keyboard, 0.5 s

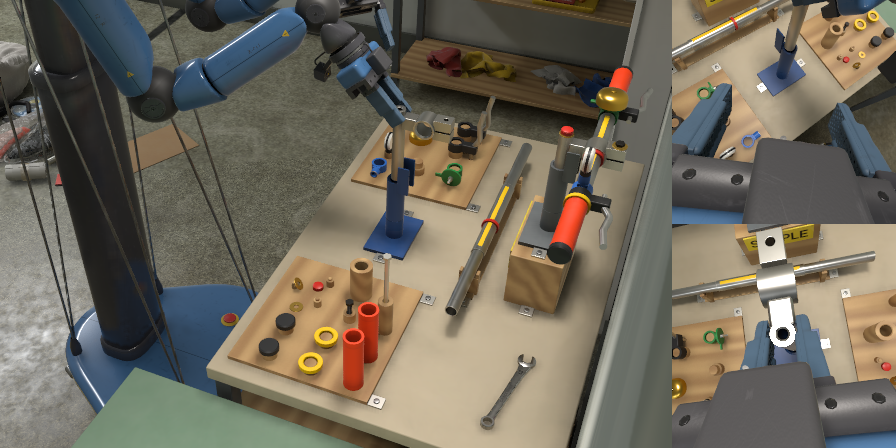R 99 818 1283, 61 75 -26, -40 0 -92, 23. L 41 784 1457, 28 67 -69, -93 -1 -38, 94. Base. Camera 1088, -1 64 77, 100 1 0

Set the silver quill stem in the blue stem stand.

R> f57 x23
